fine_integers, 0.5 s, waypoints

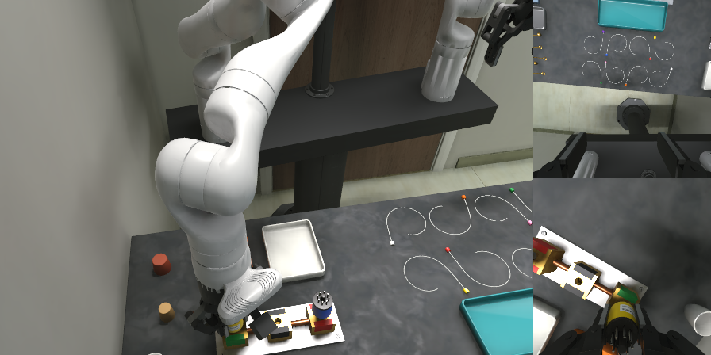R 655 -402 73, 0 0 -100, 43 -90 0, 30. L 441 152 320, 0 0 -100, 0 -100 0, 85. Camera 974 -413 691, -69 16 -71, 25 97 -2
65511,-40193,7274,-30640,-6857,-84,3026,44064,15220,32016,31408,-5,10,8540

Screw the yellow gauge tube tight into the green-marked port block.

65445,-40076,7271,-31360,1411,-10,0,44073,15237,32013,31405,-5,14,8540
